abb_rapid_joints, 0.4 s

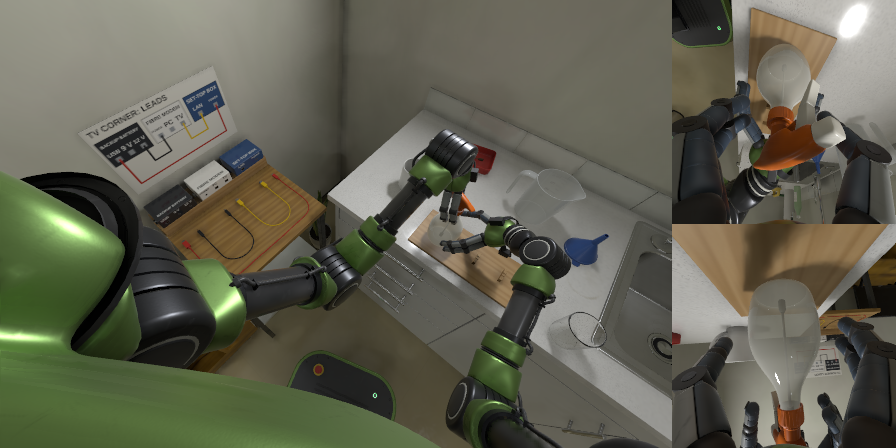R joints 11 7 101 40 -61 -163, 600 -146 80, 17 75 -64, -98 22 1, 116, tips 0 -68 145, 12 66 147, -12 66 147. L joints -28 31 92 0 -80 -154, 611 -111 163, -6 -29 -95, 99 -16 -1, 74, tips 0 46 146, 12 -45 147, -12 -45 147. Torso joints 692. Base. Camera 98 24 772, 48 20 -85, 37 -93 0
T_ROB_R: MoveAbsJ [10.5,6.6,101.1,40.0,-61.2,-162.5], vmax, fine, tool0;
T_ROB_R: g_MoveTo 116.1;
T_ROB_R: Set_thumb [0.0,-67.6,145.2];
T_ROB_R: Set_index [11.5,65.7,147.0];
T_ROB_R: Set_middle [-11.5,65.6,146.8];
T_ROB_L: MoveAbsJ [-28.4,31.2,91.9,0.4,-80.4,-154.4], vmax, fine, tool0;
T_ROB_L: g_MoveTo 73.9;
T_ROB_L: Set_thumb [0.0,46.1,145.7];
T_ROB_L: Set_index [11.5,-44.7,146.5];
T_ROB_L: Set_middle [-11.5,-45.0,146.6];
Set_torso [691.9];
Set_base [0.0,0.0,0.0];

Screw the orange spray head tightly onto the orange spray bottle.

T_ROB_R: MoveAbsJ [13.5,4.7,107.2,38.2,-64.1,-158.9], vmax, fine, tool0;
T_ROB_R: g_MoveTo 116.8;
T_ROB_R: Set_thumb [0.0,-68.0,144.9];
T_ROB_R: Set_index [11.5,65.8,146.8];
T_ROB_R: Set_middle [-11.5,66.7,146.7];
T_ROB_L: MoveAbsJ [-28.4,32.1,92.9,0.4,-82.3,-154.4], vmax, fine, tool0;
T_ROB_L: g_MoveTo 74.5;
T_ROB_L: Set_thumb [0.0,46.5,145.6];
T_ROB_L: Set_index [11.5,-45.4,146.5];
T_ROB_L: Set_middle [-11.5,-45.4,146.7];
Set_base [0.1,0.0,0.0];
